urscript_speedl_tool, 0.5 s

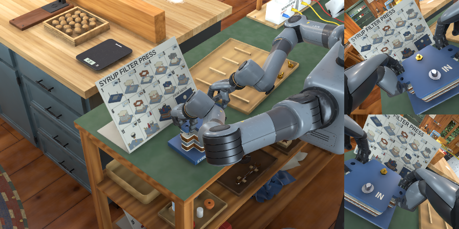R 139 1163 1404, -10 99 -9, -70 0 72, 27, tips 17 25 123, 25 68 124, 6 68 125, -14 42 57. L 23 1162 1296, 11 99 9, 68 -1 -74, 27, tips 16 -25 123, 26 -69 124, 6 -69 124, -13 -42 57. Base. Camera 1294, -2 65 76, 100 3 0

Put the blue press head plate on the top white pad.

speedl(in_tool([-0.004, 0.000, 0.024, 0.00, 0.00, 0.00]), a=5) # right
rq_move(222) # right
set_thumb([0.000, 0.000, 0.000]) # right
set_index([0.000, 0.000, 0.000]) # right
set_middle([0.000, 0.000, 0.000]) # right
set_ring([0.000, 0.000, 0.000]) # right
speedl(in_tool([-0.003, -0.002, 0.026, 0.00, 0.00, 0.00]), a=5) # left
rq_move(221) # left
set_thumb([0.000, 0.000, 0.000]) # left
set_index([0.000, 0.000, 0.000]) # left
set_middle([0.000, 0.000, 0.000]) # left
set_ring([0.000, 0.000, 0.000]) # left
set_base([0.000, 0.000, 0.000])
